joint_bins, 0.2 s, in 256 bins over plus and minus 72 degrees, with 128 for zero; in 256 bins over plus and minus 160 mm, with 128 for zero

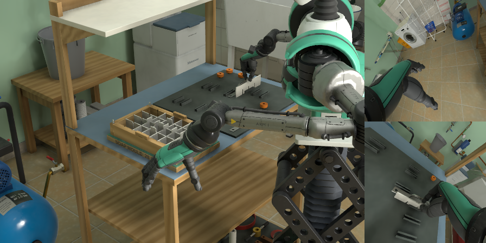R joints -45 51 41 92 55 -42 15, 286 -657 871, 0 0 -100, 83 -56 0, 0, tips 15 37 125, 16 57 126, 7 43 74, -10 40 66, -21 39 60. L joints 88 119 -90 129 82 -50 13, 336 449 1069, 0 0 -100, -100 0 0, 96, tips 15 12 123, 21 -106 124, 4 -106 125, -13 -107 122, -28 -104 102. Torso joints 352. Base. Camera 46 1548 1833, 21 -86 -47, -98 -22 -3

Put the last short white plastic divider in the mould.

128 128 128 128 128 128 128 0 128 131 128 128 125 128 128 128 128 128 128 128 128 128 128 128 128 128 128 128 128 128 255 128 128 128 128 128 128 128 128 128 128 128 128 128 128 128 128 128 128 128
